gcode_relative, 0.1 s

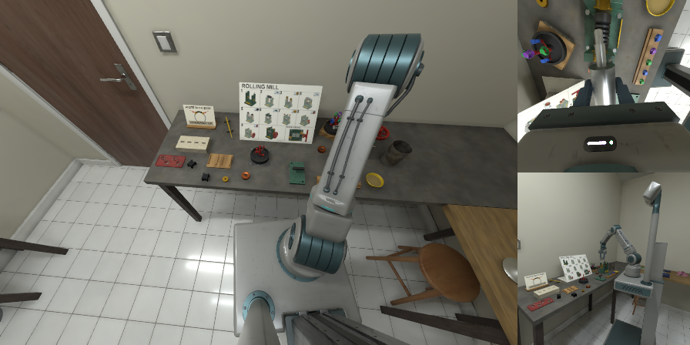R 542 -304 1027, 1 0 -100, -100 -1 -1, 42. Base. Camera -7 144 1565, 53 -4 -85, -8 -100 0

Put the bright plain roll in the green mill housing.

G91 G1 X-0.4 Y-20.7 Z-0.5 A-0.1 B0.2 C-2.6 S31.6
